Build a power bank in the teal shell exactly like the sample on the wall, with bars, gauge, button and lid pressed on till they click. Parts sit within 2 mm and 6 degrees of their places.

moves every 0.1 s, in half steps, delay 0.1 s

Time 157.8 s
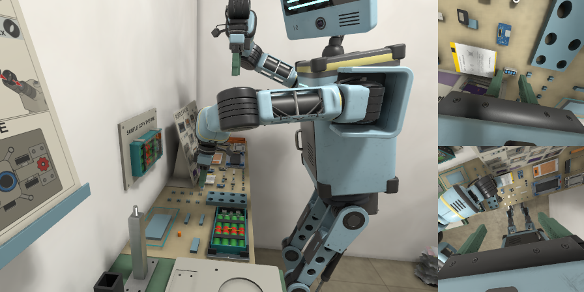C518 R516506482500600500514500599110e535487548 L487609464488599501490500401034e512524395

hold
hold
hold
L501510502
L501518504
L501522504
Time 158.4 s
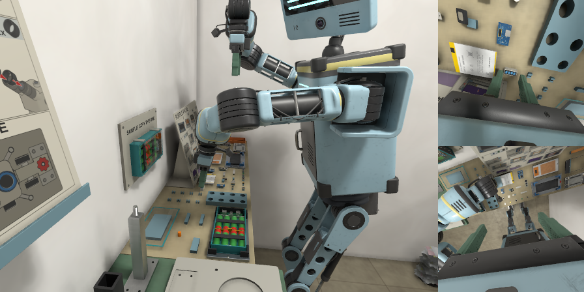C518 R516506482500600500514500599110e535487548 L487611464488599501490500401034e512525395

L498518501
L500512500
hold
hold
L500500500500500500466
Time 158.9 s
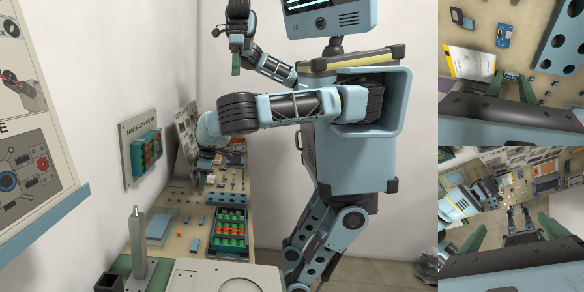C518 R516506482500600500514500599110e535487548 L487614464488599501490500401034e512527396

hold
hold
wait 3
L500488500
L500476497500502500500
L509476485500514500500
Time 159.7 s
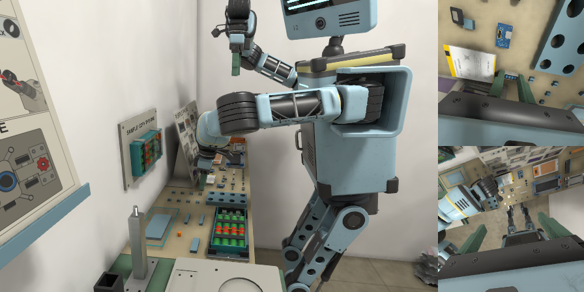C518 R516506482500600500514500599110e535487548 L487613464488599501490500401028e512527396

L519482469500528500500e508476462
L526482447500546500500
L537482431500560500500
L545488419499570498500
L547488415499574498500
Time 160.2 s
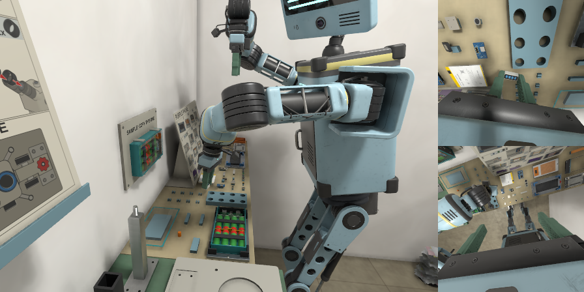C518 R516506482500600500514500599110e535487548 L494607451489599506451500413028e518520377

L547488415499576498500e548476411
L547490415499576498500e554478417
L547490415499576498500e560484419
L546492418499574498500e566492423
L543496423500570500500
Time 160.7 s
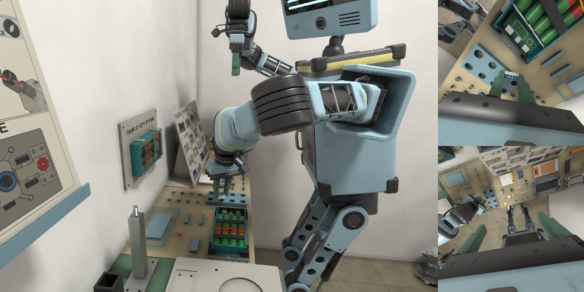C518 R516506482500600500514500599110e535487548 L506604430495599511408500460028e531516358

L538500433500560500500e564512439
L526502453500542500500e546516462
L514506473499526498500
L503504487
L503504495499504498500
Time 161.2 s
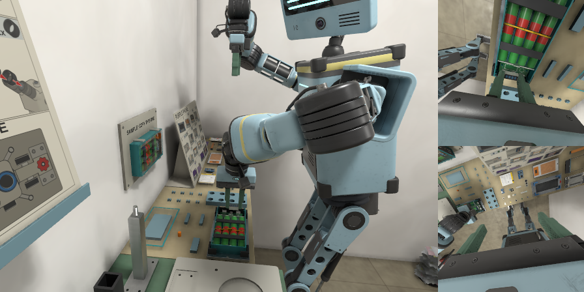C518 R516506482500600500514500599110e535487548 L515604414501599512400500508028e545518344

hold
L500500500
hold
hold
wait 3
L500508500498500501500
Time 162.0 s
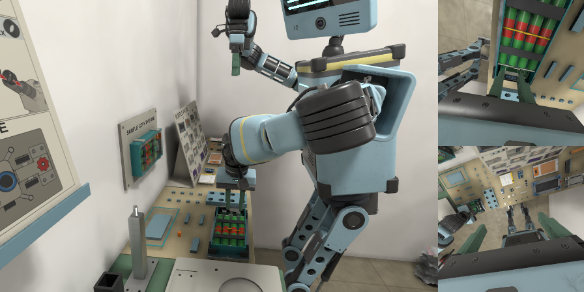C518 R516506482500600500514500599110e535487548 L515604414502599512400501509028e545518344

L498516501
L497520503500500503500
L497518503500500503500
L500512500498500501500
L500506500
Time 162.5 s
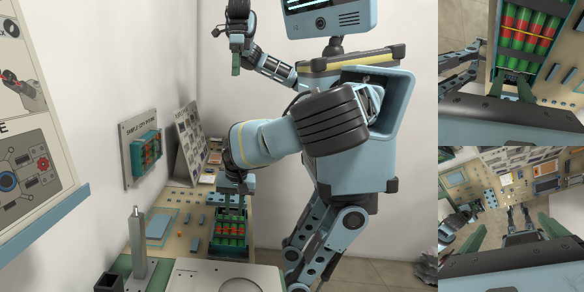C518 R516506482500600500514500599110e535487548 L515609414500599511400499509028e544519346

L500504500
L500504500
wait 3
L500508500
L500512500
L500516500
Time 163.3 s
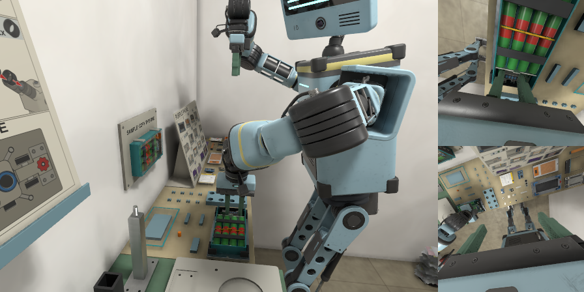C518 R516506482500600500514500599110e535487548 L515609414500599511400499509028e543520346

L500520500500500500500
L500520500
L500518500
L500510500
L500502500
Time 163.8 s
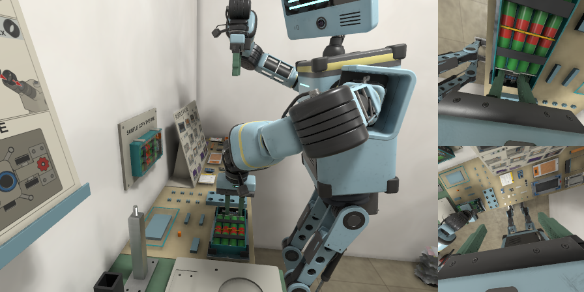C518 R516506482500600500514500599110e535487548 L515610414499599511400499509028e543520346

L500500500
hold
hold
hold
hold
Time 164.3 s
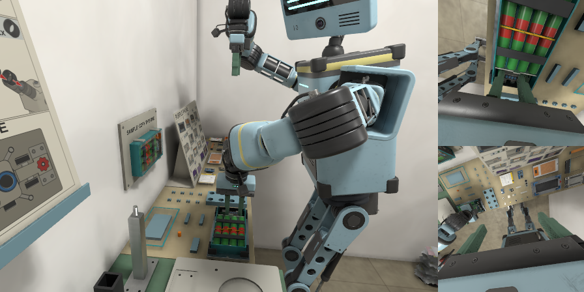C518 R516506482500600500514500599110e535487548 L515610414500599511400499509028e543520346

L500498500
L500494500
hold
hold
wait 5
L500504500
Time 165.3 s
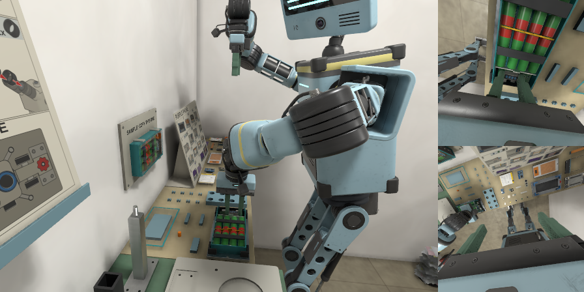C518 R516506482500600500514500599110e535487548 L515609414500599511400499509028e544520346

L500506500500500500510
L500504500500500500507
hold
hold
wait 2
L502490499
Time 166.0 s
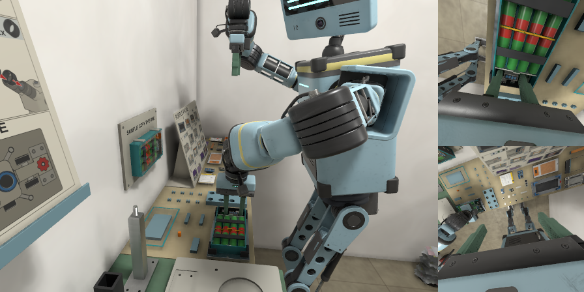C518 R516506482500600500514500599110e535487548 L515610414500599511400499509035e543520346

L499478498500498500483
L486478493500490500500
L470484486497478500500
L448488475496462498500
L431492466495448497500e488492510
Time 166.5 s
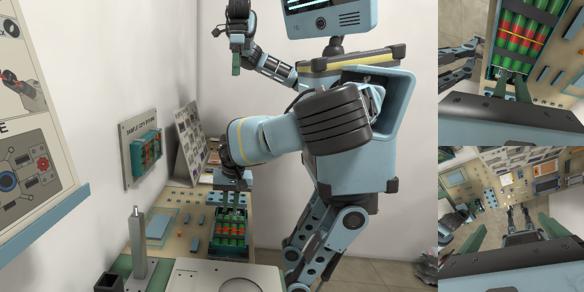C518 R516506482500600500514500599110e535487548 L508605411499600509400499492018e544518345

L420496460495440497500e483490514
L414498459495436497500e478494518
L413502457495436497500e474498522
L414504459495436497500e471500524
L423508463494442499500e470504527
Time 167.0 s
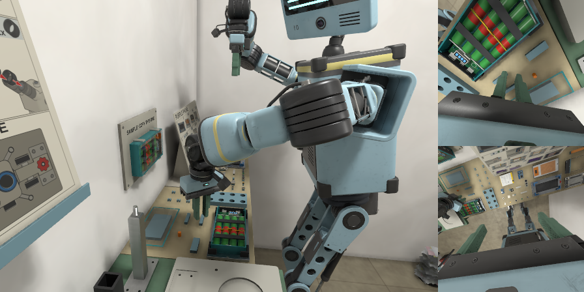C518 R516506482500600500514500599110e535487548 L485605399499600503423501437018e538517350

L436514470494452499500
L458518480497468500500
L480522488499482498500
L492514494
L497504500
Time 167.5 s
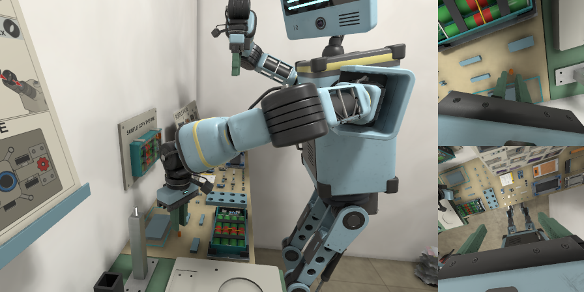C518 R516506482500600500514500599110e535487548 L475609394500600500443500418018e533520355

hold
hold
hold
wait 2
L502508499
L502516499
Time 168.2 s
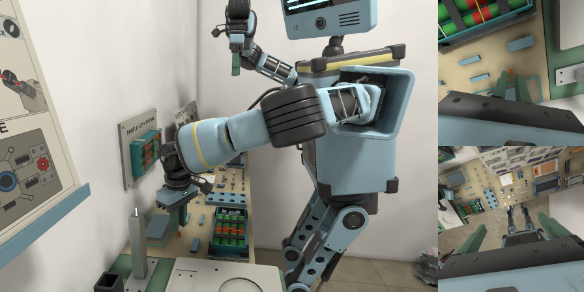C518 R516506482500600500514500599110e535487548 L475610394500600500442500418018e533520355

L500520500
L501518502
L501510502
hold
hold
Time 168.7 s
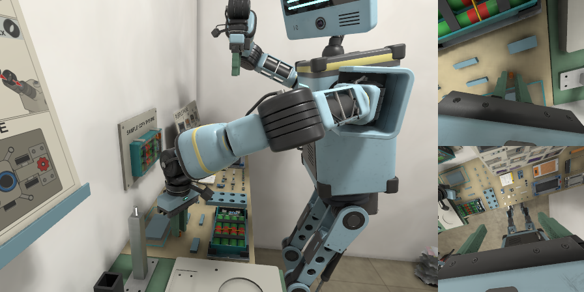C518 R516506482500600500514500599110e535487548 L476613394500600500442500418018e532522356

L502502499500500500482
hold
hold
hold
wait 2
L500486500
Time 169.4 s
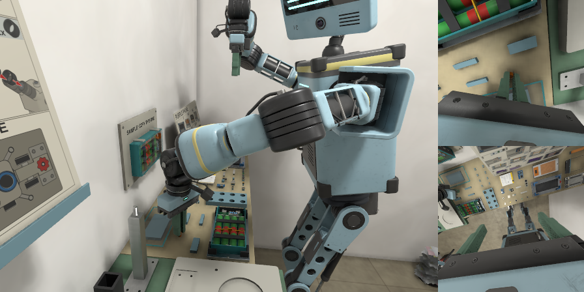C518 R516506482500600500514500599110e535487548 L476613394500600500442500418008e532522356

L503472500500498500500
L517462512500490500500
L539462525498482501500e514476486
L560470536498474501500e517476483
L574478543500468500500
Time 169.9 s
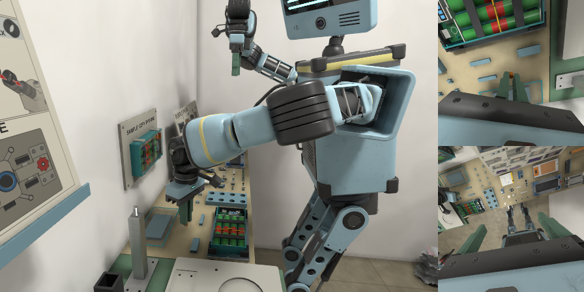C518 R516506482500600500514500599110e535486548 L483604399498600499453499412010e536517352

L579486546499464498500
L579490549497462500500
L577496546500464500500
L570500541500468500500
L550504529500478500500
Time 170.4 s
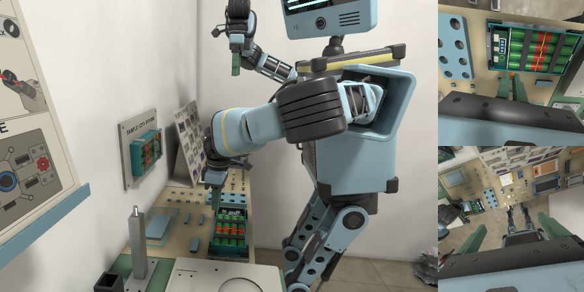C518 R516506482500600500514500599110e535487548 L504602412498600498485497401008e538516350

L527508517500488500500
L511506507500494500500
L505504503
hold
hold
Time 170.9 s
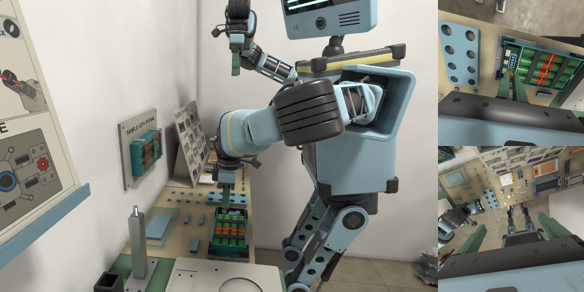C518 R516506482500600500514500599110e535487548 L508603414498600497491497400008e537517351

hold
L500500500500498500500
hold
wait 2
L498508501500500497500e494496505
L498516501
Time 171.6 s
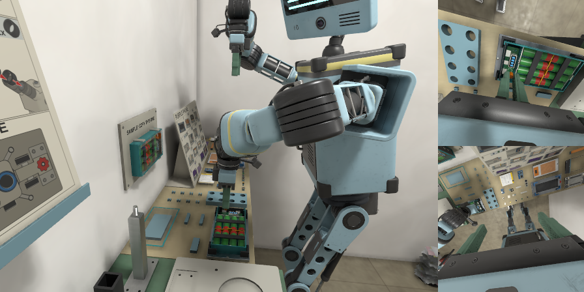C518 R516506482500600500514500599110e535487548 L508603414498600497492497400008e537517351

L498518504
L500518503
L498514501500498500500
L500508500
L500504500
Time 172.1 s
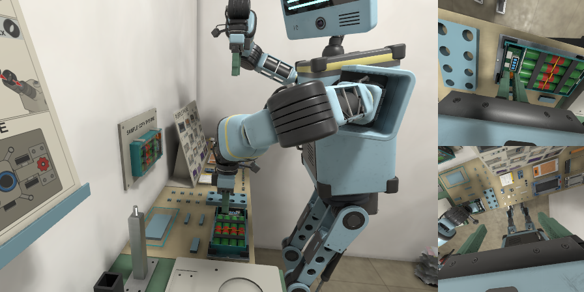C518 R516506482500600500514500599110e535487548 L508608415500600497492497400008e535519353

L500504500
hold
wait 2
L500506500
L498512501
L498516501
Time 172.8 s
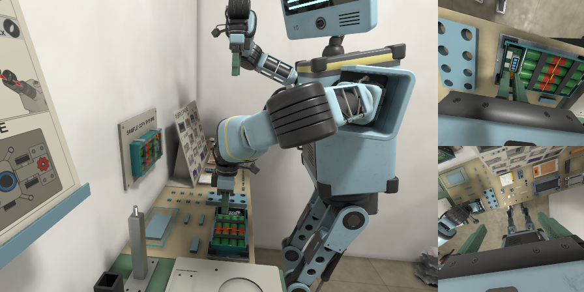C518 R516506482500600500514500599110e535487548 L508609415500600497492497400008e535519353

L500518500
L500518500
hold
L500508500
L500500500
